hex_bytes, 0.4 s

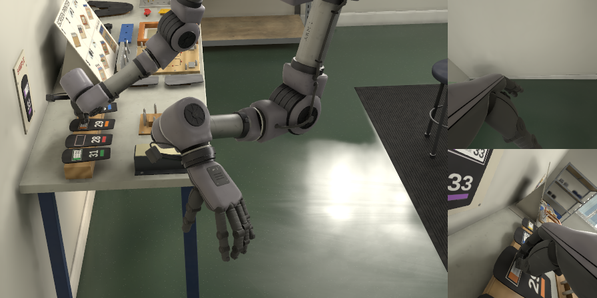R -440 981 1813, -2 99 14, -10 -14 98, 0, tips 15 43 124, 21 56 126, 5 54 126, -12 41 60, -27 39 54. L -40 782 979, -12 98 -17, -70 4 72, 96, tips 15 12 123, 26 -105 124, 5 -106 125, -16 -106 122, -40 -102 103. Base. Camera 1040, -1 52 86, 100 1 0

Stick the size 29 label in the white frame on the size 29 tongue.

7E9809810800800800DDF8037847FD8108657FC80086C7F5800800819800800819800800800800800800000800800800800800800800800800800800800800800800800800800
